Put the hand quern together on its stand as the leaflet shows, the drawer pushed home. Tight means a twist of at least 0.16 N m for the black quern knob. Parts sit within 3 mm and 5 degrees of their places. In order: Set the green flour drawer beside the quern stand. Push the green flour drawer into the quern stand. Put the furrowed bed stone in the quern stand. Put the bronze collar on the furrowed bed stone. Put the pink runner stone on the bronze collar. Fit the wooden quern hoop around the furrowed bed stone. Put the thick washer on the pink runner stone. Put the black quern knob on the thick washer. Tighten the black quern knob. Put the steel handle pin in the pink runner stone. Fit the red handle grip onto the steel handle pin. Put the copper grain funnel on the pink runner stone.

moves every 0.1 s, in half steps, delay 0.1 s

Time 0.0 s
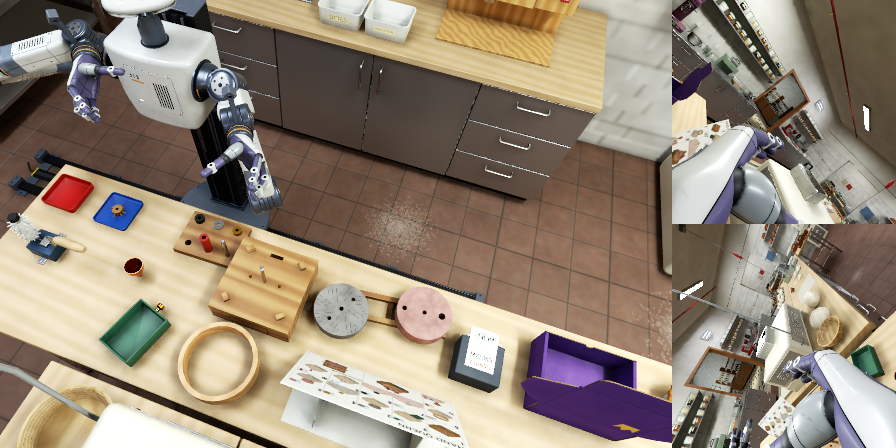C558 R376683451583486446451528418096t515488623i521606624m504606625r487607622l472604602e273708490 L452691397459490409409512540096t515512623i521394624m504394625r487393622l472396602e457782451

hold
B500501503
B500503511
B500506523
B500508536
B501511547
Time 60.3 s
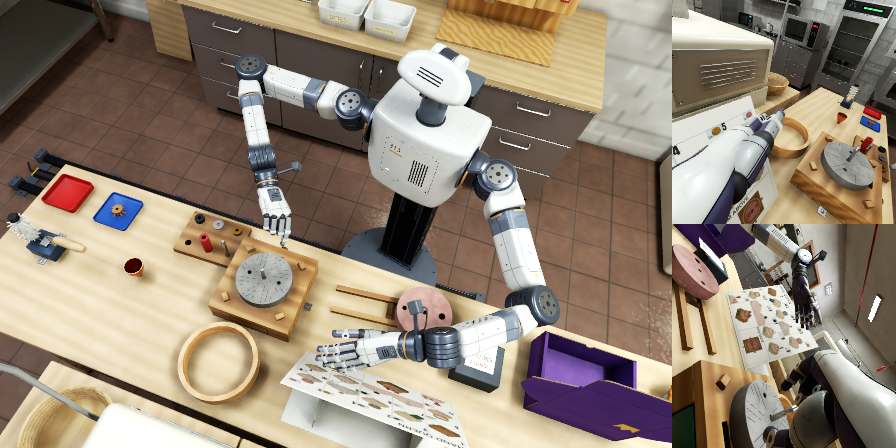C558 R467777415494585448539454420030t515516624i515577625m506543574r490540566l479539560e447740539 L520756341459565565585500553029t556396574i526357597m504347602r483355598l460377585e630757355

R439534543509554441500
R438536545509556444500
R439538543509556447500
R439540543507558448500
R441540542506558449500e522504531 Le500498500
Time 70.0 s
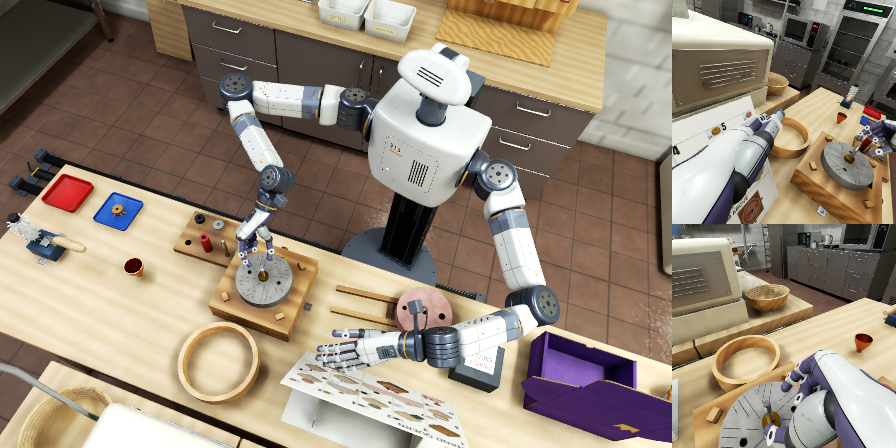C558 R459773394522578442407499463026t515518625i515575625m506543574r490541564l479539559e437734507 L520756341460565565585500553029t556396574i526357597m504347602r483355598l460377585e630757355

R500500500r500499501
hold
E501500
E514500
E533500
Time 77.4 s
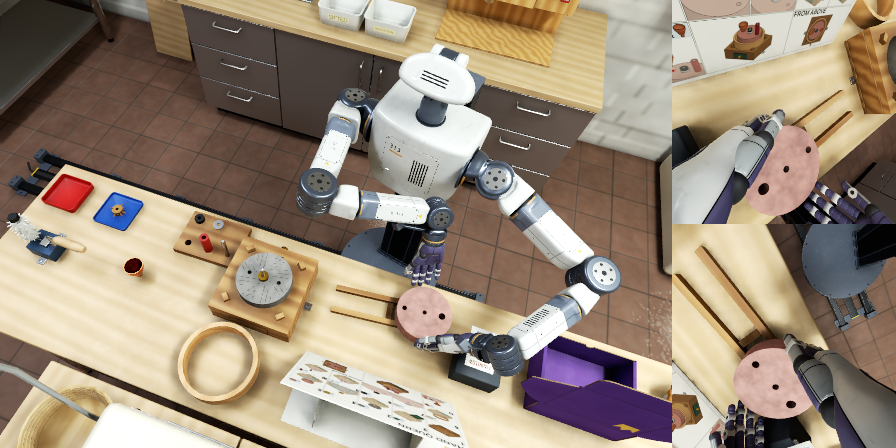C558 R573789378503538408499592538028t555604574i526640601m504654602r483644598l460623585e496734418 L580790360478532592546420539029t556396574i526357597m504347602r483355598l460377585e671752373

R502506476e502532499 L500506528
R501502467e500530500 L499502533r500499499
R500502458i500502497m501499501e504536500 L497502542m500501502r500502502
R500500453m501497503e504528500 L498502546m500502503r499505506
R499498449i499496504r500499502e506512499 L499502548m500506508
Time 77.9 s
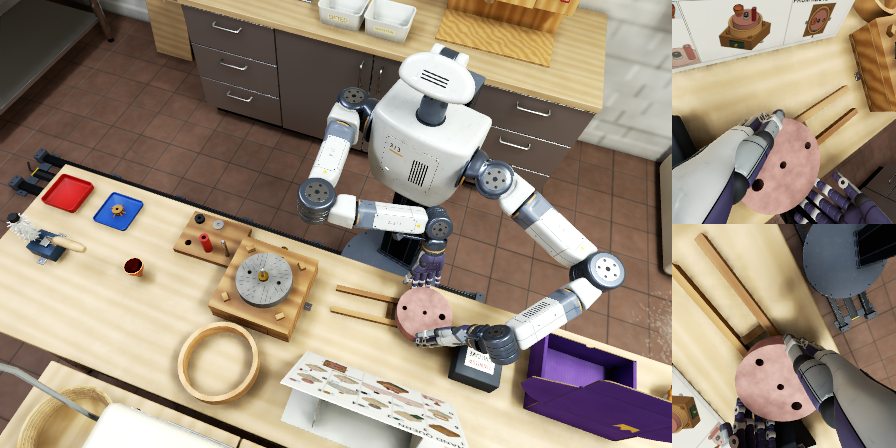C558 R573791373503542409498591542034t555604574i527647592m504659595r482648593l460623585e497742417 L580792366476536590544421543034t556396574i527353593m504340594r482348588l460376584e674750376

R498492454i499496505r500496506e506502499 L498496543i501503504m500509512r499507509
R498484462i499493508m500493509r500493509e502492499 L497488537i500506508m500511515r500509512
R496474470i499491511m500491512e500490500 L496478533i500508510m501513517r500510514
R497464476i498490512m500490514r501490512e496484500 L496472533514508501500i501508511m502515519r501512516
R496458482i499488513m500488516r501491511 L496466533i501509512m503517521r502513518l503504506
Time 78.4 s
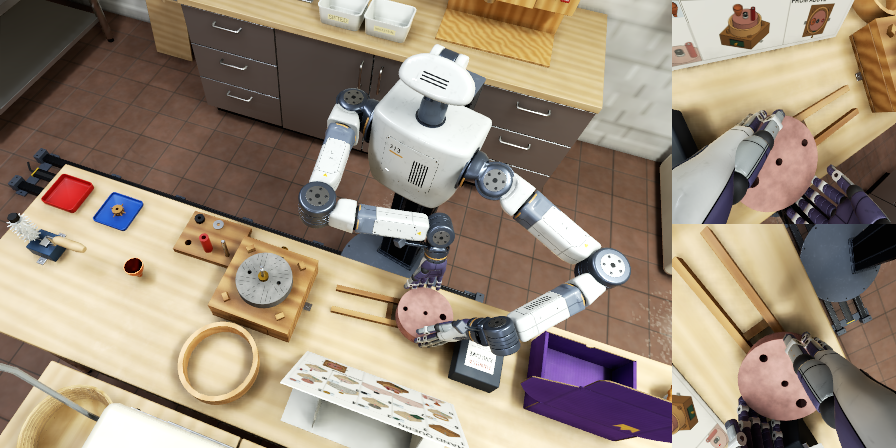C558 R574789370504545411498589545037t555604574i528651586m505662590r481651589l460623585e497741417 L580790367475538589543422545036t556396574i526351589m502338589r480346584l458374580e675748377

R496460482i499488514m499487517r502491511 L495466531m503518521r503515519l503505506
R495460480483504499500i498489513m499485518r504490513 L495468526i500508510m503519521r503516519l503505506
R496464482i497488513m499484519r505489514 L496472521i499500500m500518521r505517521l502505505
R497476488i499498503m500479527 L498480520i499498497m499519521r506518521l500499500
Ri500503498m501477529r500502498 Lm498505505r504518519l499498498
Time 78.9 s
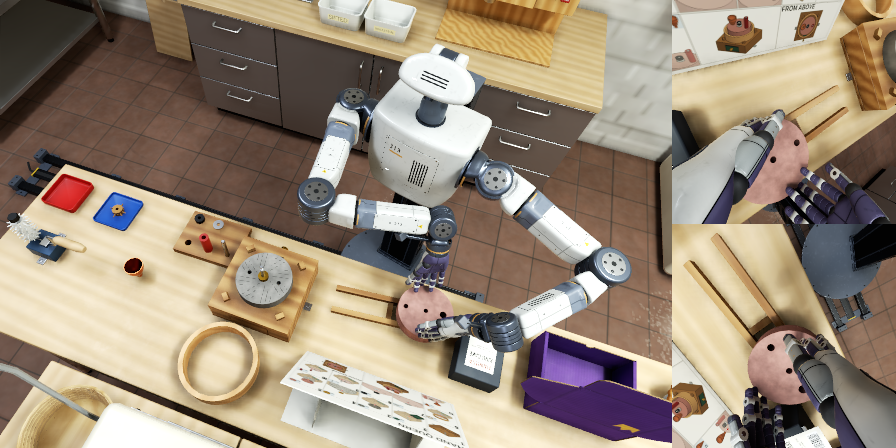C558 R573781370504542409499591542031t555604574i526639600m504662590r483641602l460623585e497738417 L580782369477537590544421543024t556396574i527359600m506353609r481350590l461380588e675747376

Ri501504497m501493508r499504496 Li500498498m499493493r504519520
Rm500505495r499504496 Lm499490490r500501501
Ri500501499m500508493 Lm499492492r498492493l500501501
Ri500501499m500506494 Li500499498r498491492l499498497
R499498505497500499500m500503497 L500498493r499493493
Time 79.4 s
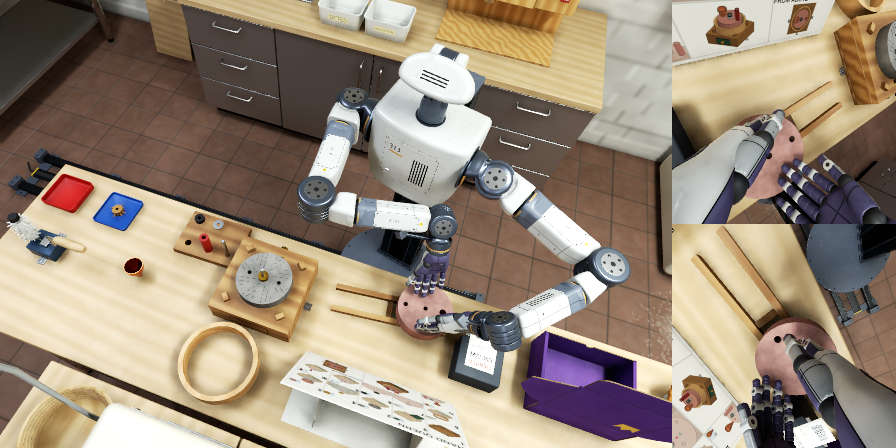C558 R573781369503538408499592538028t555604574i527643597m504652604r483645598l460623585e497738417 L579782371478533592545420539029t556396574i527356597m504347603r483361603l461380589e675748376

R499496522496500500500 L502494480503500501500r499496495
R501492539493500500500 L504490467503500501500i500499498l500497496
R502490553491500501500 L507488458505500501500
R502488557488500500500 L508494455507500500500
R503490559488500500500 L505512466
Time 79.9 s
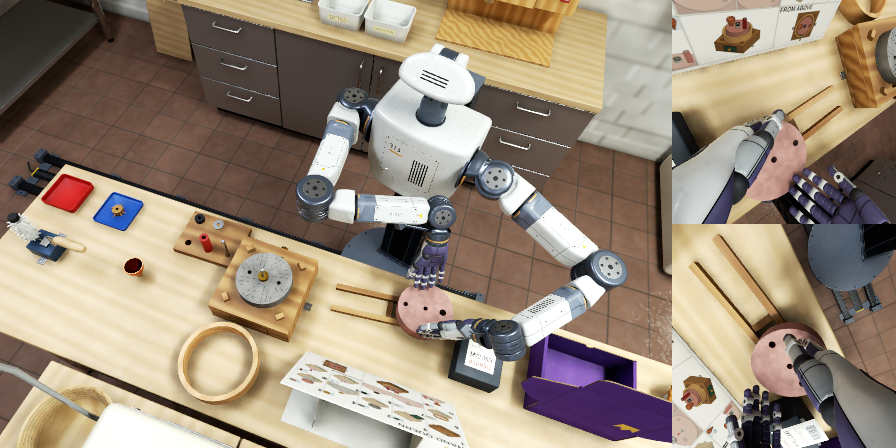C558 R573779377503533406499594533029t555604574i527644597m504653602r483645598l460623585e496736418 L581780364478530593546419537028t556396574i526359600m504346602r482355597l461379588e671750373

R503500552490500499500 L502528480503502501500
R502522534e507520496 L501540495
R501542513498500501500e504546500 L501544502
R500552500498500501500e501564502 L500546507
R500548493e500564504 L499536510
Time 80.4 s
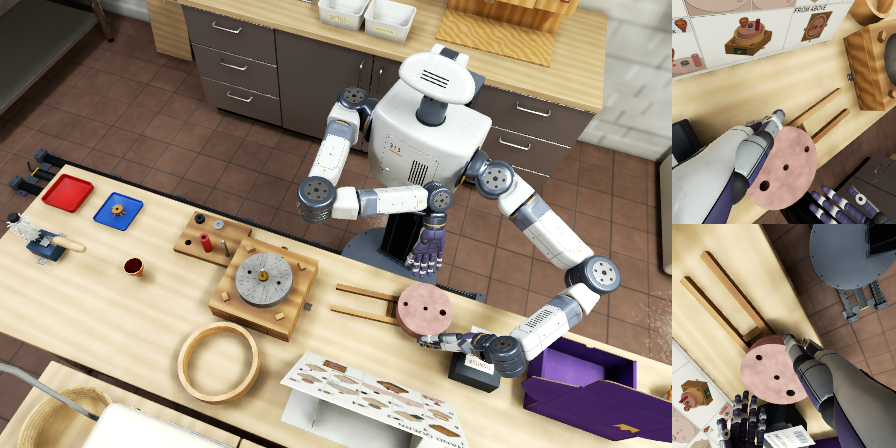C558 R574783386503527404499596527029t555604574i527644597m504653602r483645598l460623585e497743418 L581788360479528594546418534028t556396574i526359600m504346602r482355597l461379588e670752373

R499536487e497554507 L499520517
R500522481e499536505 L499504522
R501510478e500526504 L501502525
R501502474e499530505 L501500525
R500498469e499528505 L499500526
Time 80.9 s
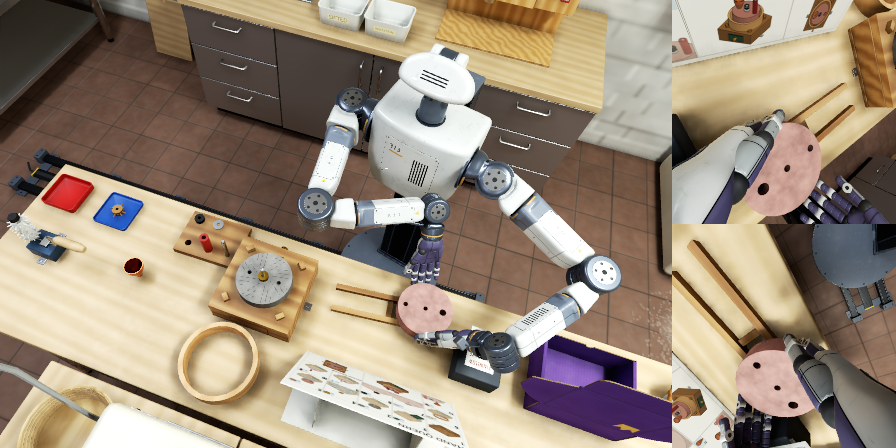C558 R574790382503527404499596527030t555604574i527644597m504655600r483645598l460623585e496753419 L581792365479528594546418535029t556396574i526359600m504345600r483354595l461379588e672752375

R501500467m500498502r500499501 L498500532i500498497r500501502
R500500465r500498501 L499502533r500502503
R499500463i499497504m499496506r500497503 L499502533i501499499m500506507
Ri499496505m499491511r500495505 L499502529i501501500r500506508l499499498
Ri499493509m499490513r500494508 L498502524512504500500
